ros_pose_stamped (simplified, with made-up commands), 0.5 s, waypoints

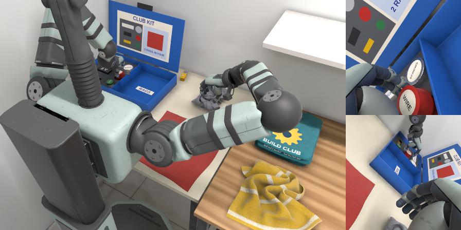R 412 -194 163, 3 13 -99, 20 97 14, 36, tips 12 15 104, 18 64 105, 3 64 105, -10 64 102. L 478 283 63, 13 21 -97, -93 -31 -19, 35, tips 14 -14 105, 20 -63 105, 5 -61 105, -8 -36 47. Base. Camera -334 -482 853, 61 36 -70, 50 -87 -1
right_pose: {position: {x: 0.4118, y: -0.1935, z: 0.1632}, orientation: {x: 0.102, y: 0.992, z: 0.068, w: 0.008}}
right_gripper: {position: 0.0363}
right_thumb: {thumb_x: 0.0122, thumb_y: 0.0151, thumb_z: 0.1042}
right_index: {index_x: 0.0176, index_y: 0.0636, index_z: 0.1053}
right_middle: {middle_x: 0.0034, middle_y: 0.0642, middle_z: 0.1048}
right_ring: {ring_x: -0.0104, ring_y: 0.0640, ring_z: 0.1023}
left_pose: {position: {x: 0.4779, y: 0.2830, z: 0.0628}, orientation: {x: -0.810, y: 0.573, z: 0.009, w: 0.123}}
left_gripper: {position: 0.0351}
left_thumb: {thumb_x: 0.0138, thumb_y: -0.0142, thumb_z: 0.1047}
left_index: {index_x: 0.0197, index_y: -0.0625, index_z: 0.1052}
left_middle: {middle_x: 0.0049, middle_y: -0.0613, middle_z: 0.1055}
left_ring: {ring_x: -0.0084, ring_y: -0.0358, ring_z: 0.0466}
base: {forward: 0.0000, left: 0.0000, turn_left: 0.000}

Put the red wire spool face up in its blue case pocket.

right_pose: {position: {x: 0.4117, y: -0.1940, z: 0.1632}, orientation: {x: 0.102, y: 0.992, z: 0.068, w: 0.008}}
right_gripper: {position: 0.0365}
right_thumb: {thumb_x: 0.0120, thumb_y: 0.0149, thumb_z: 0.1043}
right_index: {index_x: 0.0176, index_y: 0.0632, index_z: 0.1053}
right_middle: {middle_x: 0.0034, middle_y: 0.0643, middle_z: 0.1051}
right_ring: {ring_x: -0.0104, ring_y: 0.0638, ring_z: 0.1023}
left_pose: {position: {x: 0.4781, y: 0.2875, z: 0.0619}, orientation: {x: -0.804, y: 0.573, z: 0.040, w: 0.155}}
left_gripper: {position: 0.0200}
left_thumb: {thumb_x: 0.0139, thumb_y: -0.0253, thumb_z: 0.1024}
left_index: {index_x: 0.0190, index_y: -0.0567, index_z: 0.1042}
left_middle: {middle_x: 0.0051, middle_y: -0.0561, middle_z: 0.1035}
left_ring: {ring_x: -0.0083, ring_y: -0.0354, ring_z: 0.0470}
base: {forward: 0.0000, left: 0.0001, turn_left: 0.000}
